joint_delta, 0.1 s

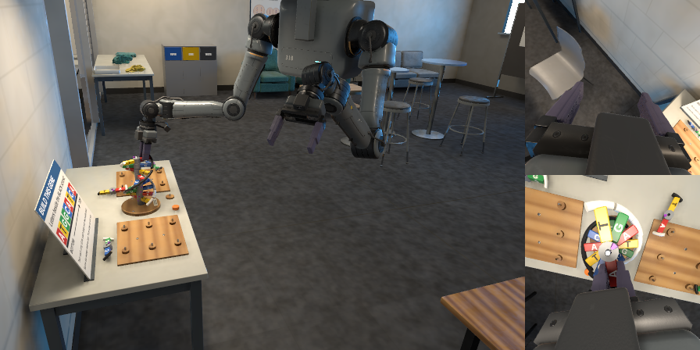R joints 13 8 50 78 -27 -83 -17, 436 -567 228, 21 -2 -98, -11 -99 0, 17. L joints 14 12 2 123 -12 -89 26, 573 314 548, 73 18 -65, 24 -97 0, 94. Torso joints 707. Base. Camera 1301 844 854, -70 -59 -40, -66 75 4

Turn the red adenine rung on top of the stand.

R511502516498476487474483 B500500500
